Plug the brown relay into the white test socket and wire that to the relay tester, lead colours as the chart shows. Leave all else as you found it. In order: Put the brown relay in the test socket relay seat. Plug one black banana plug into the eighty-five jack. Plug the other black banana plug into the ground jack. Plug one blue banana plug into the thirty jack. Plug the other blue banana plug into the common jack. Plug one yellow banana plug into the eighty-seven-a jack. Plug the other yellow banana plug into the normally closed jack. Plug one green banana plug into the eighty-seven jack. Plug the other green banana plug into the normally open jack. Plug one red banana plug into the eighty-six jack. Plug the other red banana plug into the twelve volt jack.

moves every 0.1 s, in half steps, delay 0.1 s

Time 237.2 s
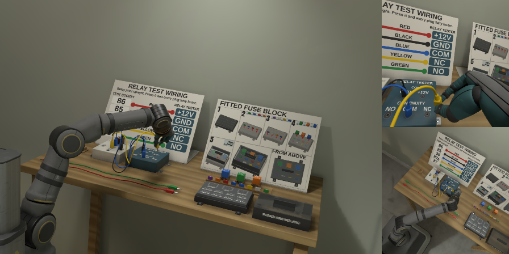C516 R484633640461582542572498569001t512528604i514546605m505538553e421611557

R495540511514504516500
R499522504506502508500
Rt507525489i504476488
hold
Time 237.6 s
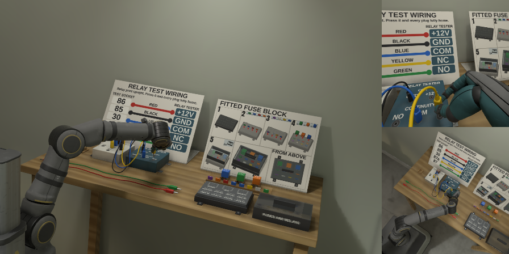C516 R482640643452570553574500567001t512528604i514546605m505538553e421611556

hold
hold
hold
hold
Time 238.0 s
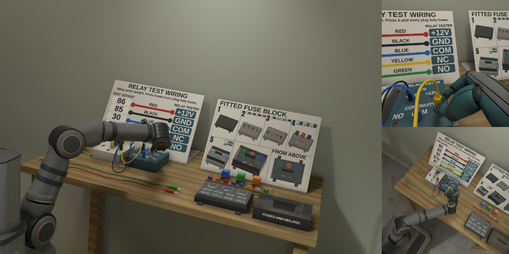C516 R482641643452570553574500567001t515529604i514547605m505538553e421611556

R500500500
Rt500524489
hold
hold
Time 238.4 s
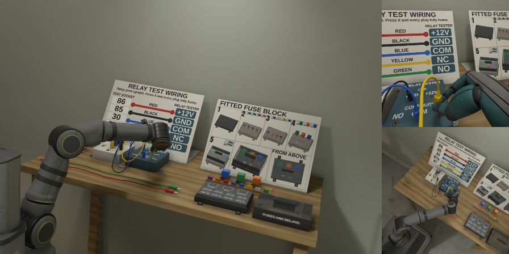C516 R482641643452570553574500567001t517529604i513547606m505538553e421611556

hold
hold
hold
hold
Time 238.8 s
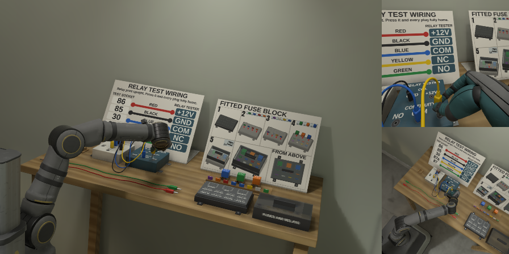C516 R482641643452570553574500567001t516529604i513547606m505538553e421611556

hold
hold
Rt499524489i505475486
hold
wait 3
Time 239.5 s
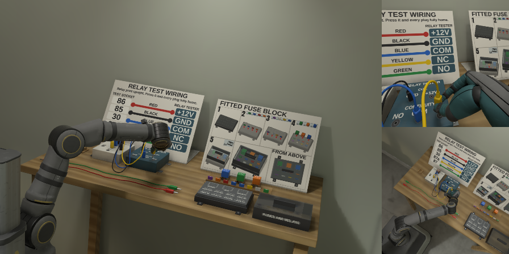C516 R482641643452570553574500567001t514529604i514547605m505538553e421611556

hold
hold
hold
hold
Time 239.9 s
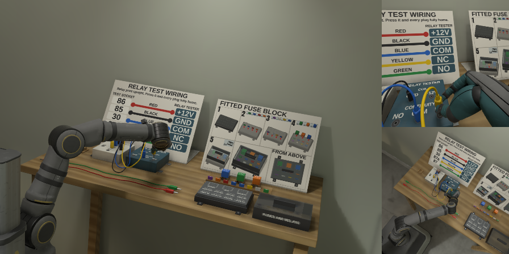C516 R482641643452570553574500567000t510529604i514547605m505538553e421611556

Rt507524490
hold
Rt509524489
hold
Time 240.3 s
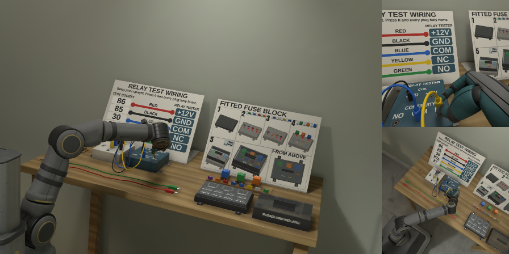C516 R482641643452570553574500567000t508529603i514546605m505538553e421611556

hold
hold
Rt509524489i504476487
hold
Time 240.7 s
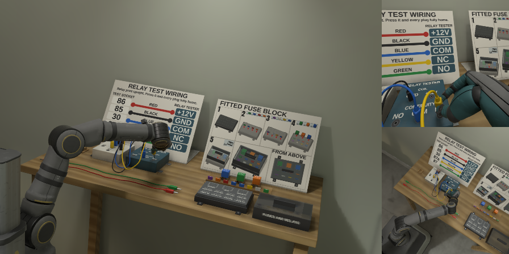C516 R482641643452570553574500567000t509529604i514546605m505538553e421611556

hold
hold
Rt509525488
hold
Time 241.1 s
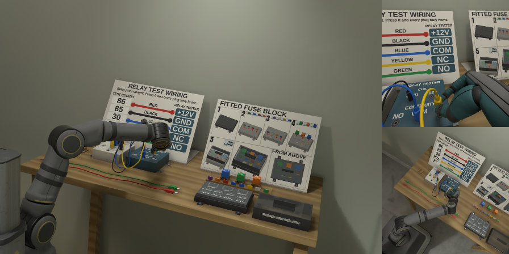C516 R482641643452570553574500567001t511529604i514546605m505538553e421611556

hold
hold
hold
Rt501524489i505476488
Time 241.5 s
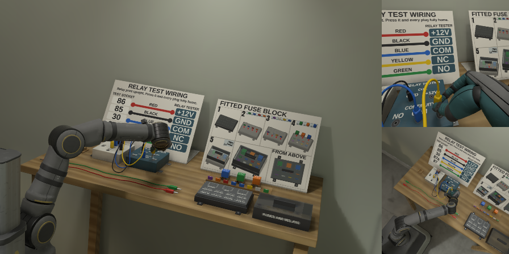C516 R482641643452570553574500567001t517529604i514547605m505538553e421611556

hold
hold
Rt498524489i505476487
hold
